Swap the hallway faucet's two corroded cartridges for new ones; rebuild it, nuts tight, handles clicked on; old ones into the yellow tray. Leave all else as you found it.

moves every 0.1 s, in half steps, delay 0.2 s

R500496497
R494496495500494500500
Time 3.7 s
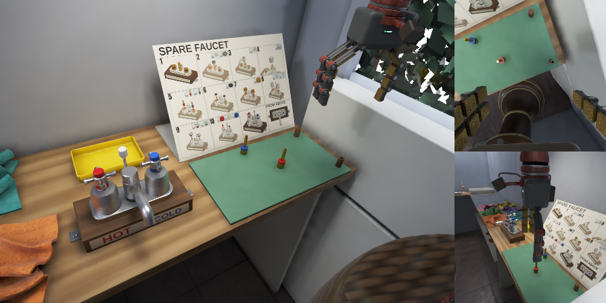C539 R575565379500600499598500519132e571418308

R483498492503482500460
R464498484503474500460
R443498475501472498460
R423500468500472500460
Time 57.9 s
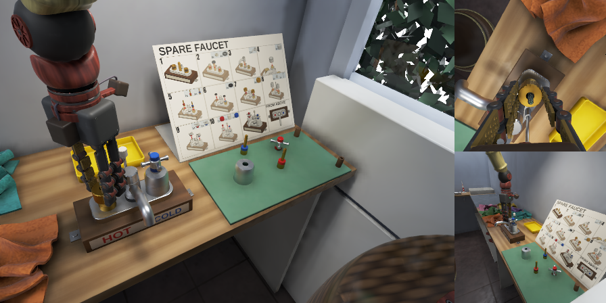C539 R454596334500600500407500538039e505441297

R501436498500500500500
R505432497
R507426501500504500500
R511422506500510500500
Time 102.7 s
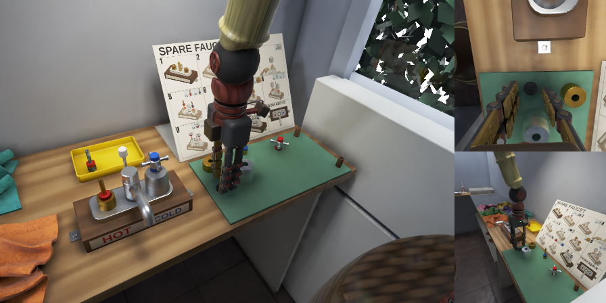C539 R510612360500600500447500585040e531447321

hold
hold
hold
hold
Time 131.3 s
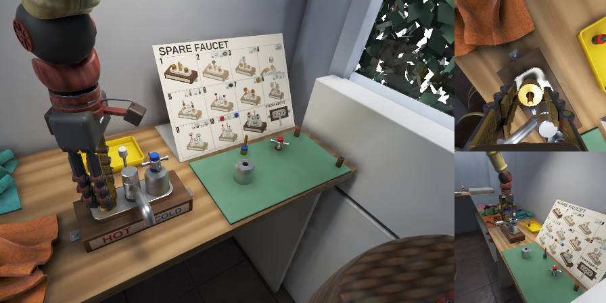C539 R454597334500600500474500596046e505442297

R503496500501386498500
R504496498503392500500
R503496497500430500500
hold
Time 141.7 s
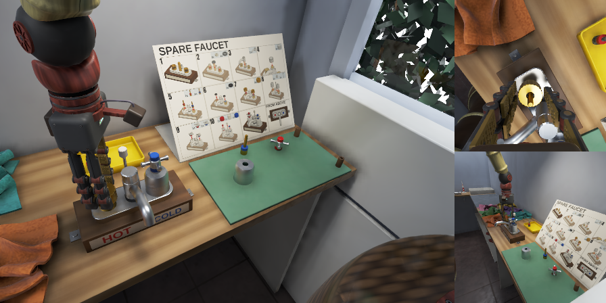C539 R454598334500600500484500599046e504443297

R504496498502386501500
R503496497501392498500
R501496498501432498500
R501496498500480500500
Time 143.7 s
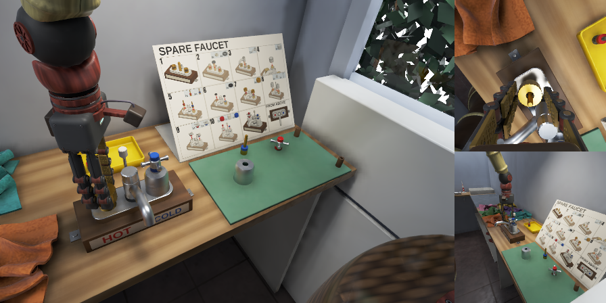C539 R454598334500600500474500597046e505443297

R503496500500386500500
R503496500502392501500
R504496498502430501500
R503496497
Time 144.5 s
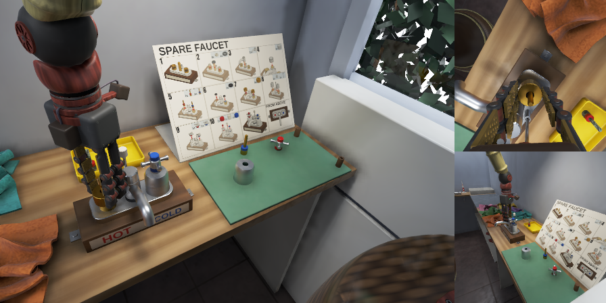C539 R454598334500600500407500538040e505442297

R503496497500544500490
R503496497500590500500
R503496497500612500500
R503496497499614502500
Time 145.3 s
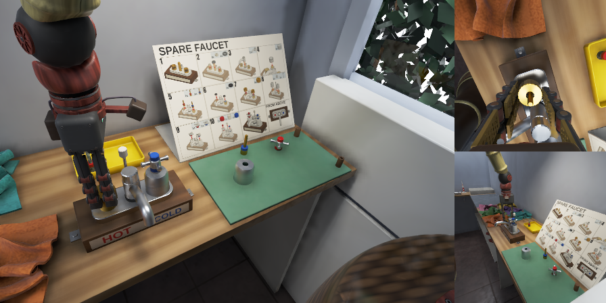C539 R454598334500600500483500598039e505442297

R501496498499570502500
R501496498499520502500
R501496498500460500500
R503496500500414500500
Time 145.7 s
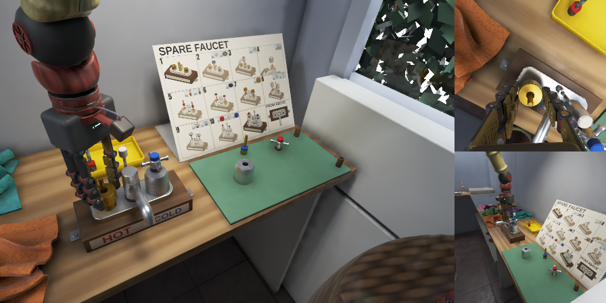C539 R454598334500600500541500591046e504443297

R504496498500392500500
R504498498500386500500
R503498497500386500500
R501496498500386500486
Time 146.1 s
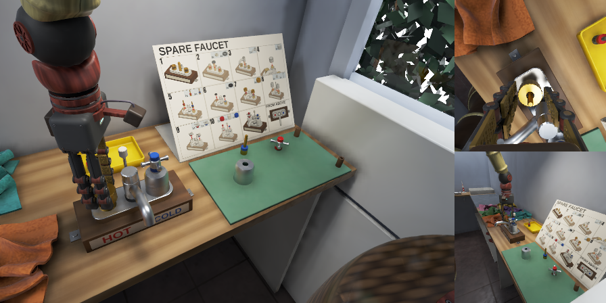C539 R454598334500600500474500597046e505443297

R501496498500386500500
R503496500502392501500
R504496498502430501500
R503496497500480500500
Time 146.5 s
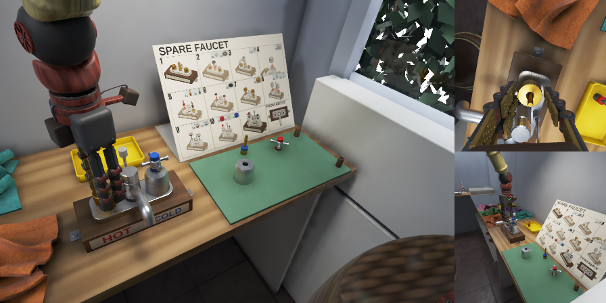C539 R454598334500600500413500549043e505443298

R503496497500542500500
R503496497500588500500
R503496497500610500500
R503496497500614500490
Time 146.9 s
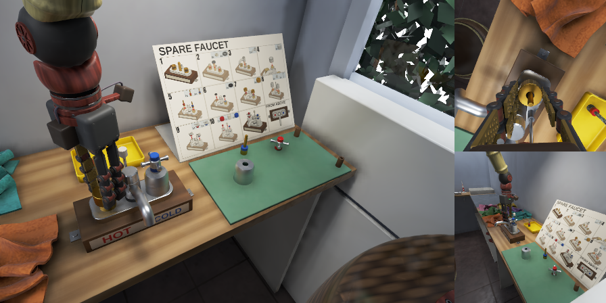C539 R454598334500600500417500556040e505443297

R503496497499614502500
R503496497499614502510
R501496498499616502507
R501496498500486500500
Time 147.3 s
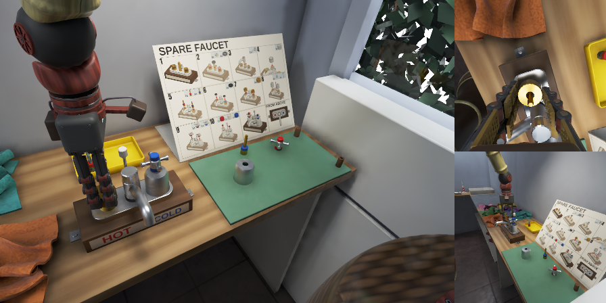C539 R454598334500600500492500600040e505443297

R504496498
hold
hold
hold
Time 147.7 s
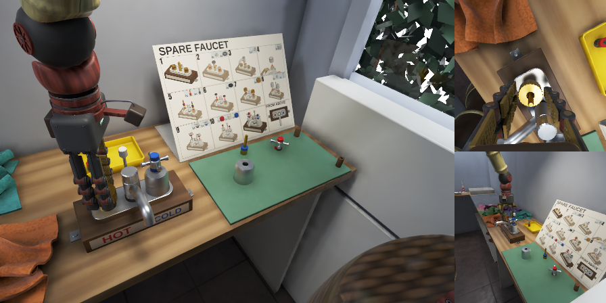C539 R454598334500600500486500599046e505443297

R501496498500490500500
R501496498500480500481
R501496498502484501500
hold
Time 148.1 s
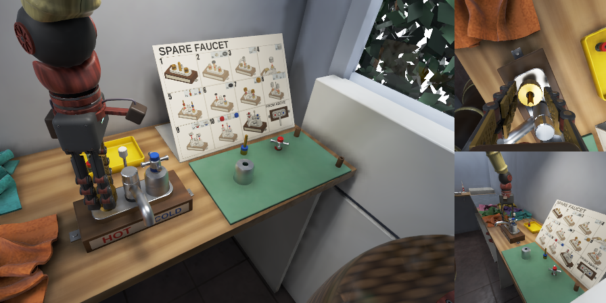C539 R454598334500600500481500598045e505443297

R504496498500498500500
R504496498500502500500
R504496498500512500500
R504496498500522500500
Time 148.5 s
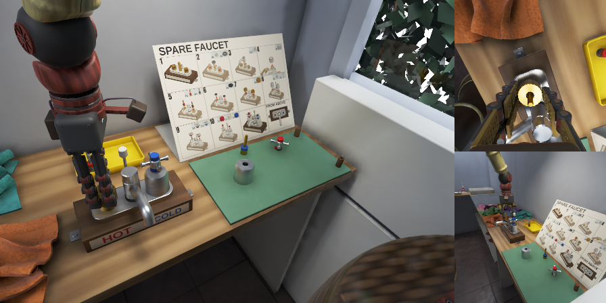C539 R454598334500600500476500597040e505443297

R504496498500528500500
R503496497500530500500
R501496498500530500500
R501496498500530500500
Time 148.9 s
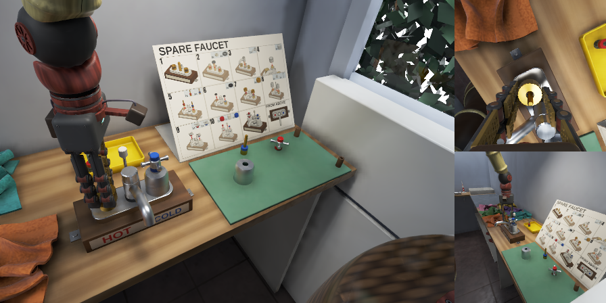C539 R454598334500600500492500600039e505442297

R501496498500526500500
R501496498502522501500
R501496498500516503500
hold
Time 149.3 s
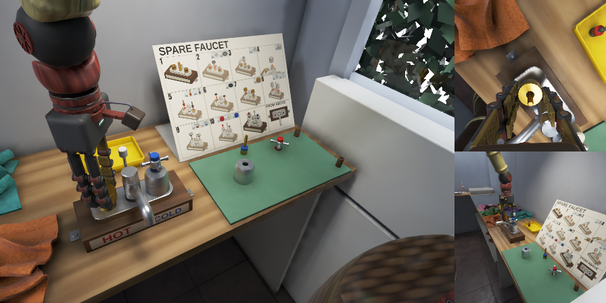C539 R454598334501600500506500600040e504443297

hold
R503496497500502500510
R503496497500502500507
hold
hold
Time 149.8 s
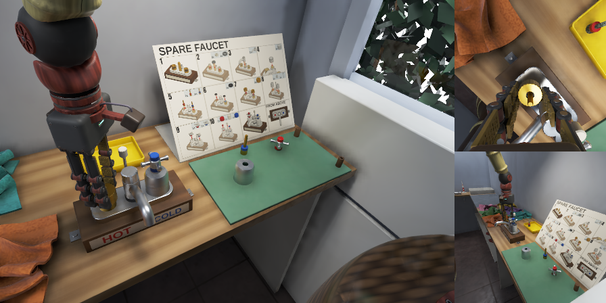C539 R454598334500600500510500599039e505443297

R503496500500492500500
R503498500500484500500
R503498500502478501500
R501496498502480501481
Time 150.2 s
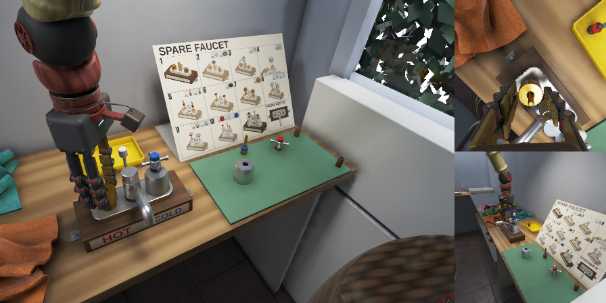C539 R454598334500600500507500600046e505443297

R503496497500486500500
hold
hold
R503496500500502500500
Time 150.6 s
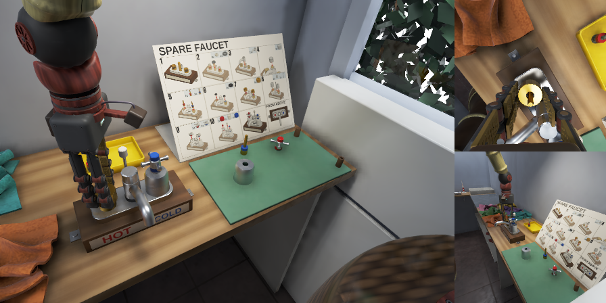C539 R454598334500600500495500600040e505443297

R503496500500512500500
R503496500500522500500
R501496498502528501500
R501496498502532501500
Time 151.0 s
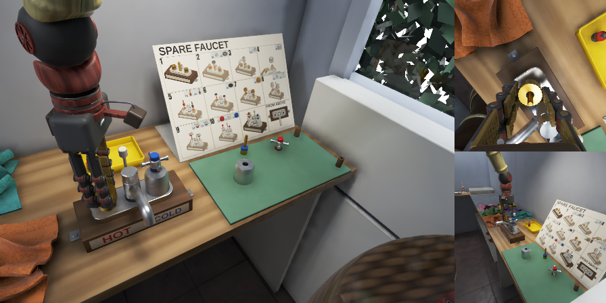C539 R454598334500600500499500600039e505443297

R501496498500534500500
R504496498500528500500
R504496498502524501500
R504496498502522501500
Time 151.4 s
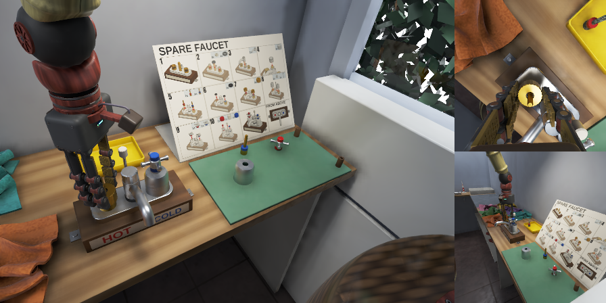C539 R454598334500600500518500598039e505443297

hold
R501496498500508500500
hold
hold
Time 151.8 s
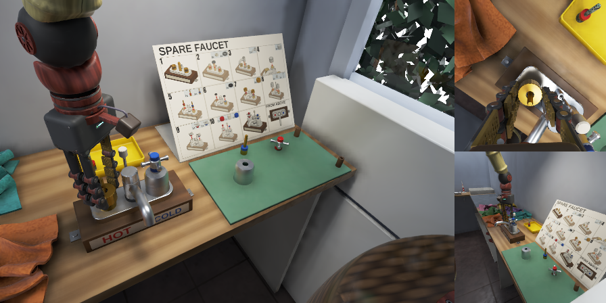C539 R454598334500600500528500596039e505443297

R501496498500502500510
hold
hold
hold
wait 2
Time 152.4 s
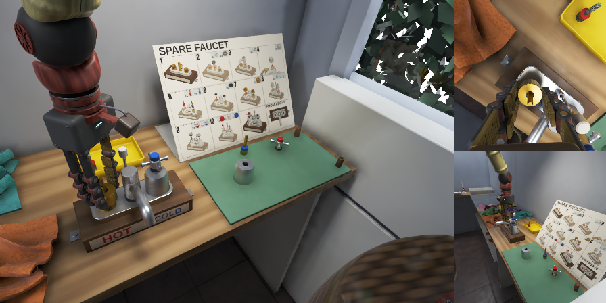C539 R454598334500600500529500596039e505443297

hold
hold
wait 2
R504476498
R504454498
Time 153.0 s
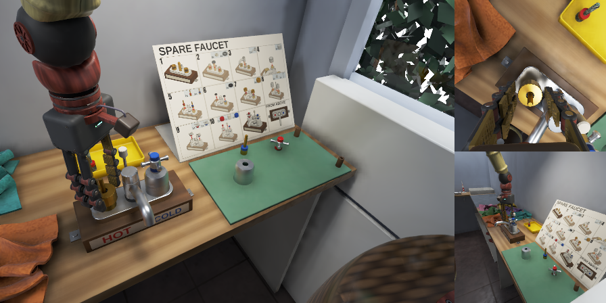C539 R454598334500600500530500596049e505443297

R501436498
R504430498
R507418501500494500500
R516410505500484500514
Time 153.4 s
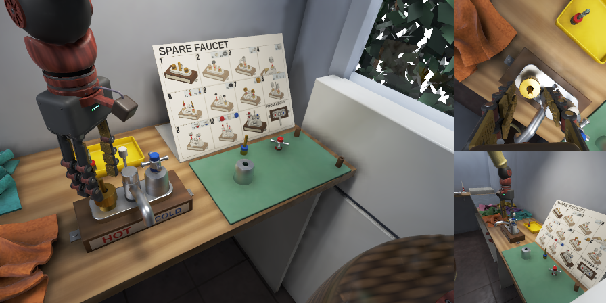C539 R454587334500600500529500596049e509436294

R536410516500476500500
R557422528501472498500
R578446540501472498500
R593470547498472499500
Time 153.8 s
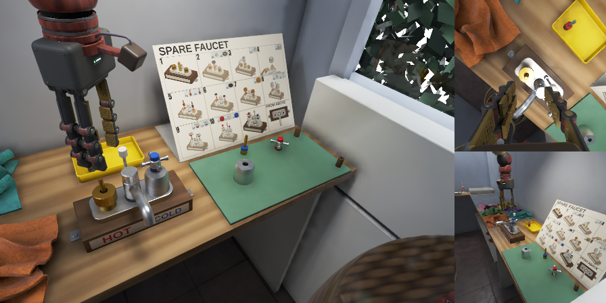C539 R460570337499600501515499599052e520425290

R601494553498472499500
R602510555501474498500
R602524552501476498500
R599530549501476498500
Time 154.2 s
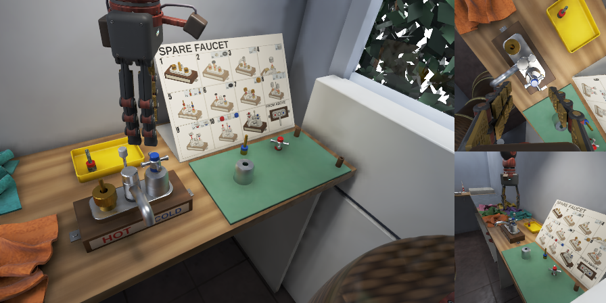C539 R477567347499600500497500600063e528422292

R598538551501478498500
R597546548501478498500
R595550548501478498500
R592556546503476497500
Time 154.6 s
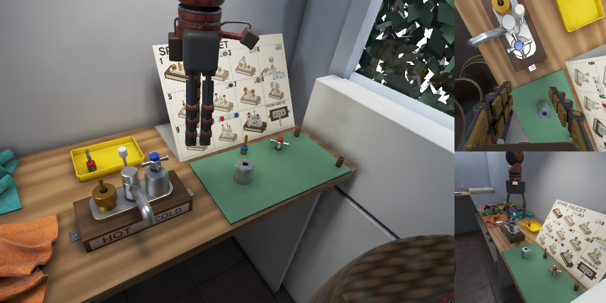C539 R499575358499600499479500598063e537425301

R586562544503476497500
R578566540501474498500
R564566532501476498500
R548564523503476500500
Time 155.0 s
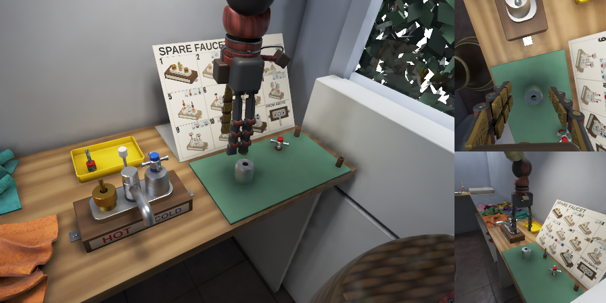C539 R516588368499600499462501593063e541432312

R530556514503480500500
R516544505503484500500
R508526499501490498500
R504508498
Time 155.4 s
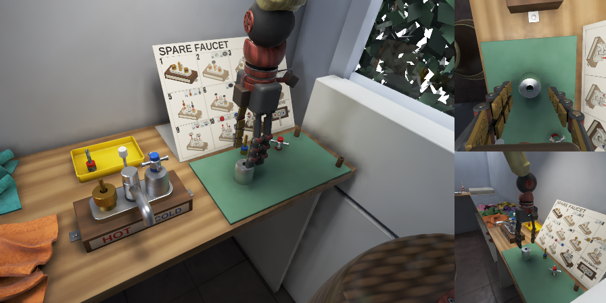C539 R523600371499600500449500586063e543439320

hold
hold
R501514498
R500532500
